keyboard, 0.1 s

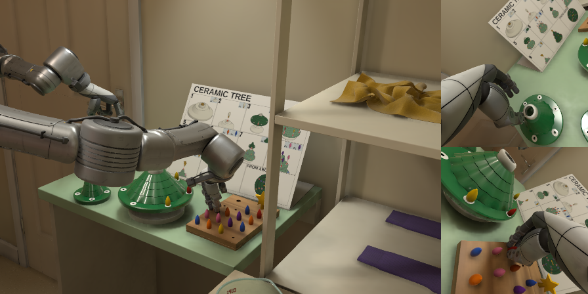R 2 616 1168, 17 97 15, -33 -9 94, 4, tips 17 40 134, 26 59 136, 7 62 135, -11 43 68. L -335 503 1439, 0 100 0, -82 0 -57, 43, tips 14 -21 134, 26 -80 136, 7 -80 135, -11 -43 71. Base. Camera 655, 1 36 93, 100 -2 0

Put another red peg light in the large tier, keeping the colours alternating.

R> x4
